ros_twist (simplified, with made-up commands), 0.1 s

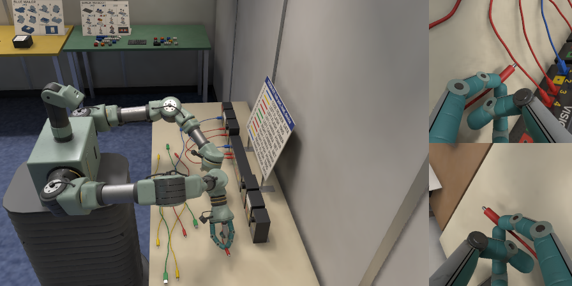R 583 -286 68, 10 -67 -74, -12 73 -68, 13, tips 0 29 101, 8 1 144, -7 2 144. L 581 185 47, 4 67 -74, 5 74 67, 14, tips 0 -29 102, 7 -4 144, -7 -4 145. Base. Camera 402 -1050 1127, 13 79 -60, 99 -13 4

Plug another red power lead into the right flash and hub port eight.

right_twist: {linear: {x: 0.007, y: 0.054, z: 0.000}, angular: {x: 0.03, y: 0.06, z: 0.61}}
right_gripper: {position: 0.000}
right_thumb: {thumb_x: 0.000, thumb_y: 0.000, thumb_z: 0.000}
right_index: {index_x: 0.000, index_y: 0.000, index_z: 0.000}
right_middle: {middle_x: 0.000, middle_y: 0.000, middle_z: 0.000}
left_twist: {linear: {x: 0.016, y: 0.012, z: 0.023}, angular: {x: -0.08, y: 0.07, z: -0.70}}
left_gripper: {position: 0.000}
left_thumb: {thumb_x: 0.000, thumb_y: 0.000, thumb_z: 0.000}
left_index: {index_x: 0.000, index_y: 0.000, index_z: 0.000}
left_middle: {middle_x: 0.000, middle_y: 0.000, middle_z: 0.000}
cmd_vel: {linear: {x: 0.000, y: 0.000}, angular: {z: 0.00}}
